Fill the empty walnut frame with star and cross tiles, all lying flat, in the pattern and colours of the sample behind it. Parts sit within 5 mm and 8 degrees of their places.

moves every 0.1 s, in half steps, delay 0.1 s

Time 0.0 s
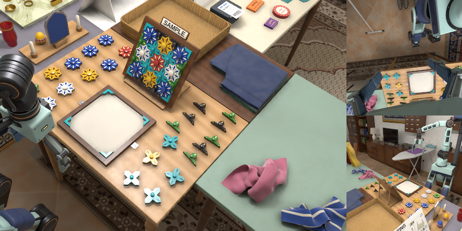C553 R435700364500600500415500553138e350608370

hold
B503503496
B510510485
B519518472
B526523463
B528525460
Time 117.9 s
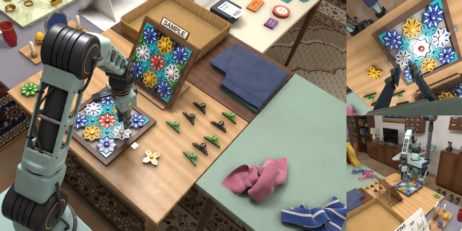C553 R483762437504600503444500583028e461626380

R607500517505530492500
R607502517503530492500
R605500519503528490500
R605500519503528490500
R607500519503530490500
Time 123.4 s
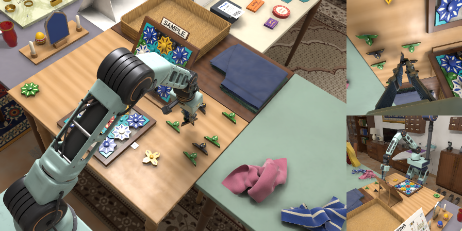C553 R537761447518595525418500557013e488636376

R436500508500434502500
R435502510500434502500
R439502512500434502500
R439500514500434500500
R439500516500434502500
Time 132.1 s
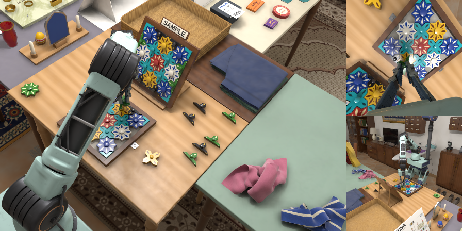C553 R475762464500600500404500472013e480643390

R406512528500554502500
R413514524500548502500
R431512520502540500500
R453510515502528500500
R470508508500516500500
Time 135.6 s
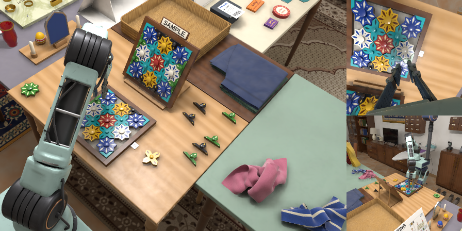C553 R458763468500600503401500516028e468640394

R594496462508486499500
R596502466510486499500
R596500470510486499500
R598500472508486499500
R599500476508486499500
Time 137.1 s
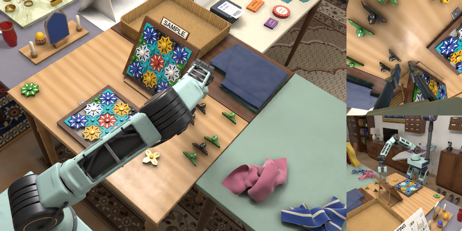C553 R536762459492596529403499477028e511656367

R570518554510488501500
R553518551508492499500
R534512538506494500500
R520508525
R509504511504500498500
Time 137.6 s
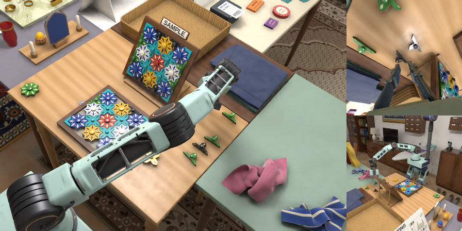C553 R553767472487593534406499466028e515679377

R502500506502500498500
hold
R500500500
hold
hold
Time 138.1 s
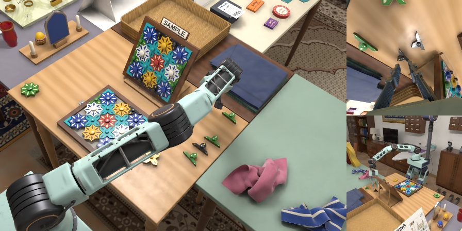C553 R554767473487593535406500466028e514681379

R500508500
R498516502
R498524502
R498528500
R500526500
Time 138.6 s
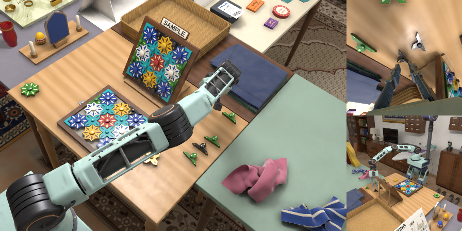C553 R554770474487593535406500466028e514683379

R500518500
R500508500
R498504500
R500502500
hold
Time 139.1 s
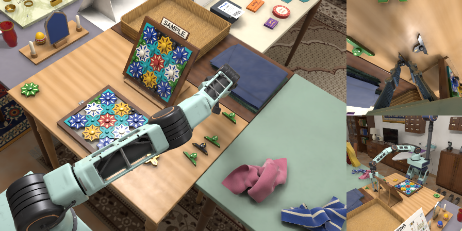C553 R554774473487593535406500466028e515685379

R500500500500500500480
hold
hold
hold
hold
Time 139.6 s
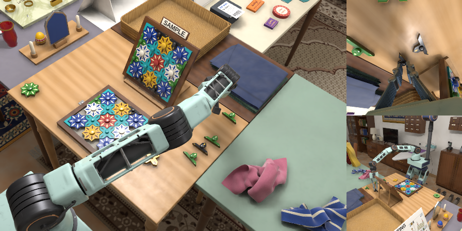C553 R554775474487593535406500466013e515685379

hold
R500500500500500500495
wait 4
R500486500
R500470498500502500500
R495454490500510500500
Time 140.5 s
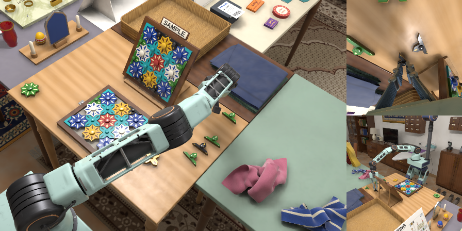C553 R554773474488593535406500466013e515684379

R489450479500520500500
R479452461500536500500
R470464444500550502500e486384439
R460480434500560502500e467384452
R454496435498562502500
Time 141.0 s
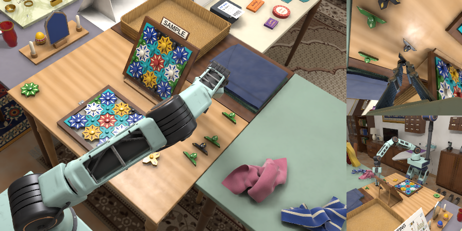C553 R549761464500592538400501498013e513661368

R446504439498564502500
R442502444498564502500
R439502452496564502500
R433502460496564502500
R430500472498562500500
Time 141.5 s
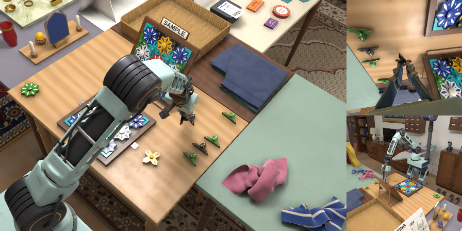C553 R533762449521593532417499556013e491636371

R429500483498562500500
R424500495498564500500
R422500507498564500500
R421502515498564500500e393518553
R423502523496564500500e409526548
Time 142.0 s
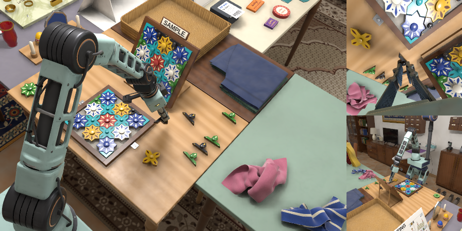C553 R513761446534593515463499593013e458630387

R426502529498566500500e421536547
R428502535498564500500e435542542
R430502539500564500500e447548544
R434502540500564500500e461552543
R437504544500564500500e471560544
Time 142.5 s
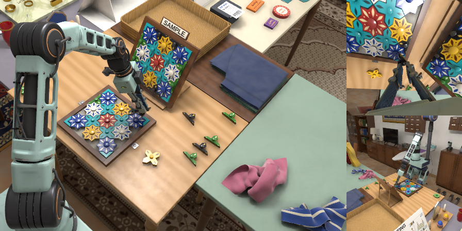C553 R494761455536593491523500597013e438640399

R437506546500564500500e481568545
R443510548500562500500
R445514548500562500500
R453516543500556502500
R462514534500546502500
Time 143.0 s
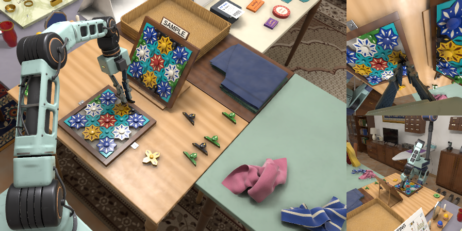C553 R477764469526592472574500567013e433659412

R474510526502534500500
R483508517502520500500
R495504508502510500500
hold
R500500500
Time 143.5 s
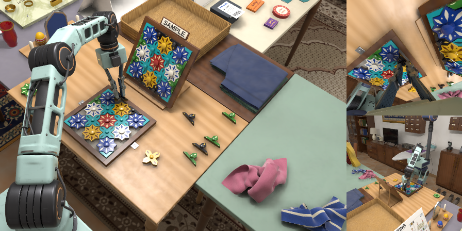C553 R472766474519593467588500548013e436671417

hold
hold
hold
R502504500500498500500
R502510500
R502516500500498500500
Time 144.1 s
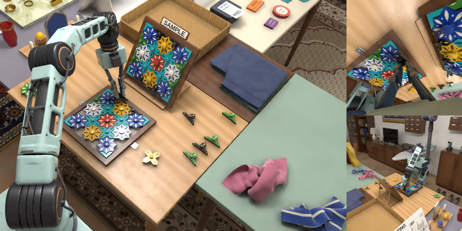C553 R472766474519593468587499549013e436671417

R502520500
R500520500
R500518500
R500514500
R500508500
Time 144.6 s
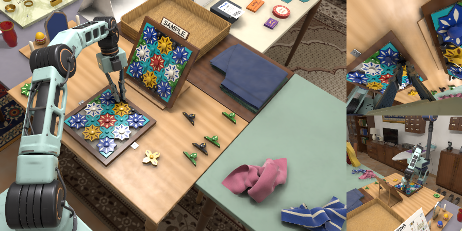C553 R473771474519593468587500550013e436674417

R500504502
hold
hold
hold
R500500500500500500510
R500500500500500500507
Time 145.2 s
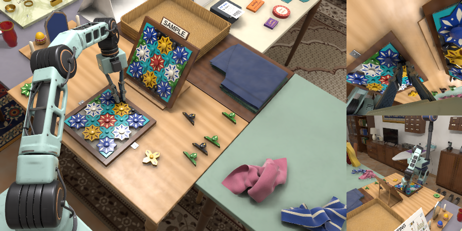C553 R473772474519593468587500550013e436675418

hold
hold
R500500500
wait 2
R500490500
R502478498500498500500
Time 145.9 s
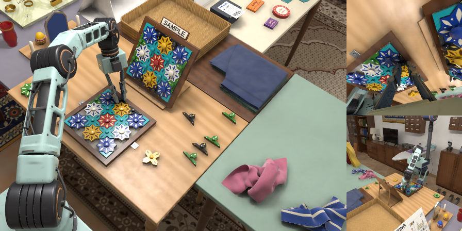C553 R473772474519593468587500550020e437675418

R511466491502490502500
R523462479502480502508
R544464461504466504500
R563474446506452508500
R574484437509442509500
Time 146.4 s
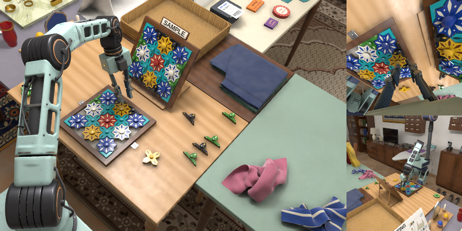C553 R480763467522594475575500566028e435661413

R576494431509438509500
R576498431507438510500
R578500433505438510500
R580498435503440512500
R580498433501440512500
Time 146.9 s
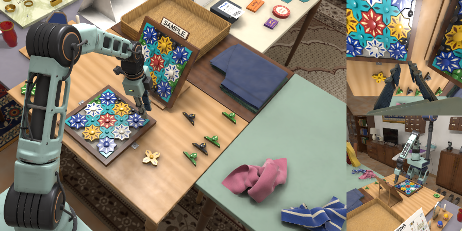C553 R501762449522597495526499597028e447638397

R582498433499438512500
R582500435499436512500
R580504437497438512500
R580508435497438512500
R582512437495438512500
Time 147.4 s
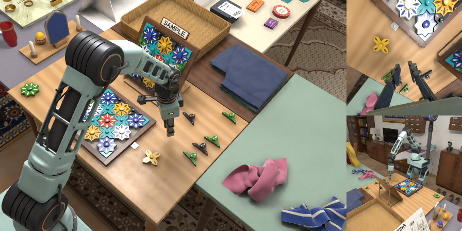C553 R522762431511599503468500595028e471631382

R580516439495440510500
R569520445495446508500
R555518454494456506500
R538514469494470504500
R523510482496482500500
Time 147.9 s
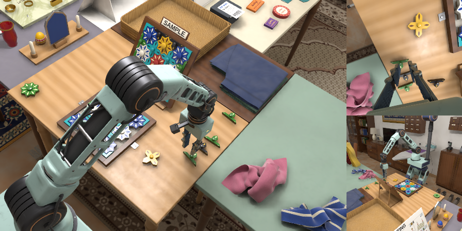C553 R541767416500600501428499569028e492637371

R511506491
R504502498500498500500
hold
hold
hold
R500506500
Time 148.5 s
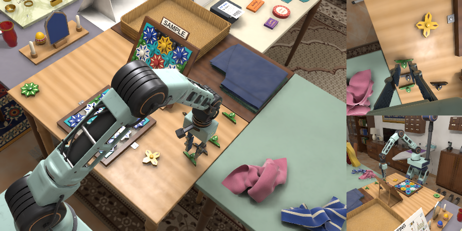C553 R542768414500600500424500565028e495639370

R500514500
R500524500
R500528500
R500524500
R500516502
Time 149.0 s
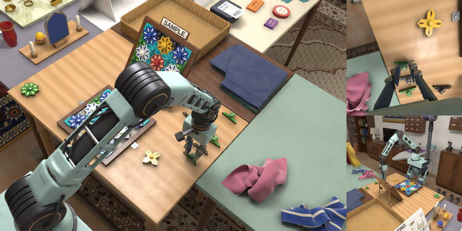C553 R543773414500600500424500565028e497641371

R500510502
R500504500500500500480
hold
R500498500
R500498500
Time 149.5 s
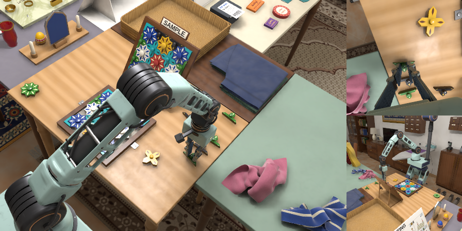C553 R543775414500600500424500565014e497642372

hold
hold
R500500500500500500495
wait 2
R500486500
R498472500
R486458505500504500500
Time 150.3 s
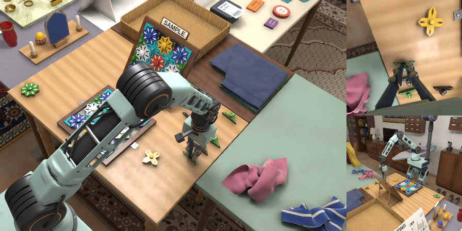C553 R543774414500600500424500565013e497642372

R471450512500510500500
R443454522500520500500
R422466531500528500500
R410482536498534500500
R406494536498536502500
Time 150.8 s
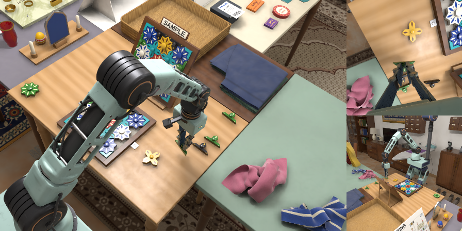C553 R531762419500600501434500575013e486633372

R406500536500536502500
R404500538500536500500
R404500538500534500500
R404500538500534502500
R404500538500536502500
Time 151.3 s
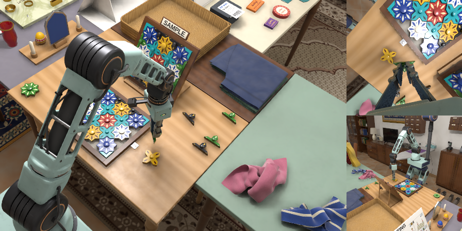C553 R505762429501600500462500593013e471628379

R406500536500536502500
R406500536500534500500
R406500538500534500500
R404500538500536502500
R406502536500536502500e453504517
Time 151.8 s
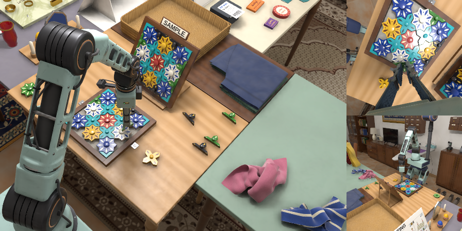C553 R479762440500600500495500600013e455628385

R404504538500536500500e451508519
R404506538500534500500
R404508538500534502500
R408512536500534502500
R420512531502532500500
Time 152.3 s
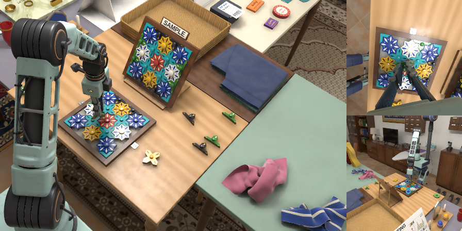C553 R454763451500600500528501596013e441630390

R432512526502526500500
R453510519502518500500
R473508512500510502500
R486502505500504502500
hold
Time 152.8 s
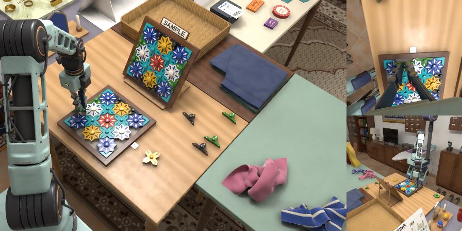C553 R438766457500600500548500588013e431635394

hold
hold
hold
R500506500500502500500
R502512500
R502516500500502500500
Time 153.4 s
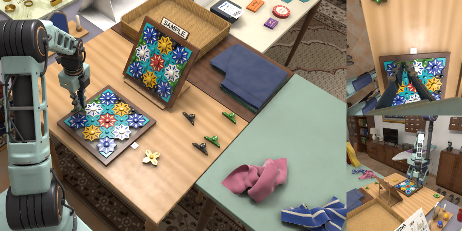C553 R437767457500600500549500587013e431635395

R500520500
R500520500
R500518500
R500514500
R500510500
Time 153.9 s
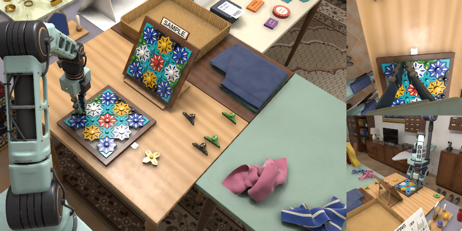C553 R438772457500600500549500587013e431638397

hold
hold
hold
R500500500500500500510
R500500500500500500507
hold
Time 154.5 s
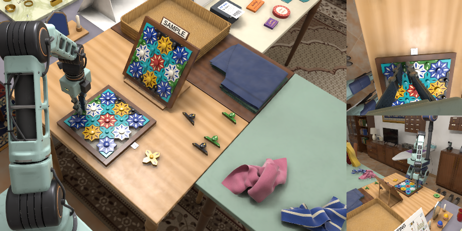C553 R438773457500600500549500587015e431638398

hold
R500500500
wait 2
R500490500
R502476498
R514464493500496500500
R531458488500488500508
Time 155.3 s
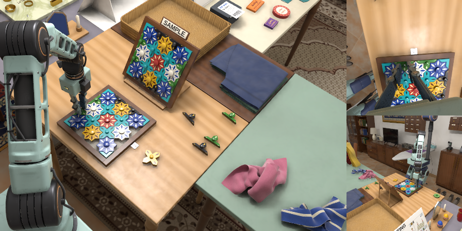C553 R438770457500600500549500587020e431637396

R561462478500478500500
R584472471500470500500
R598486470500466500500
R602496471500464500500
R605500475498462498500
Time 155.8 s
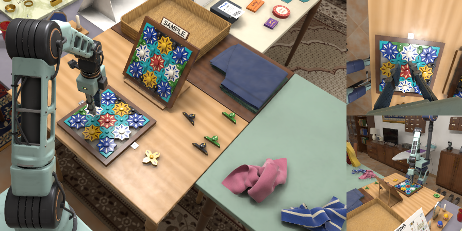C553 R455762451500600501529499596028e442630390

R609500481498462498500
R606502489500464500500
R610502493500464500500
R610500499500462500500
R609498505500462500500
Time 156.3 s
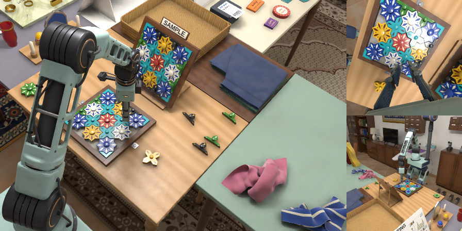C553 R484762446500600500494500600028e459631388

R607500509500462498500
R607502515500464498500
R604504521502464500500
R604508525502464500500
R602512532500462498500
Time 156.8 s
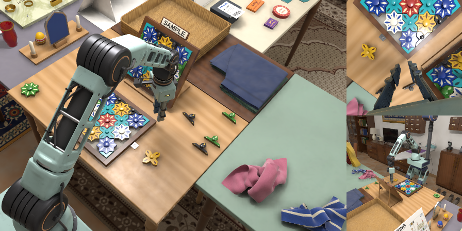C553 R514762449499600500460500592028e477640389

R598518536500464498500
R587520537502468498500
R572518529502474498500
R548514523502482500500
R529512516502490500500
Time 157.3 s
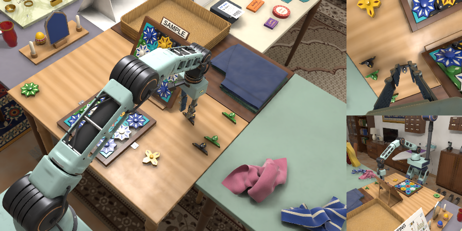C553 R539766457500600499433500574028e492659393

R512506507502496498500
hold
hold
hold
hold
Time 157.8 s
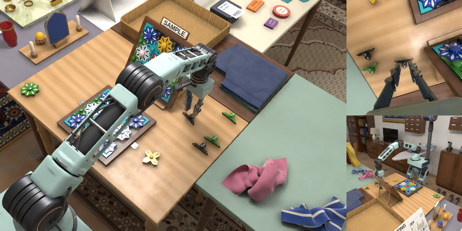C553 R542768459500600500430500571028e494664394

R500506500
R502514500
R502522500
R502524500
R500522500
